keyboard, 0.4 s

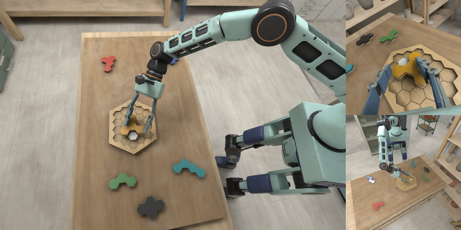R -64 645 284, -29 59 -75, -93 1 37, 65. Base. Camera 719, 10 88 46, 99 -12 0

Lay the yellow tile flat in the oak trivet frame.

> f2 w1 x10
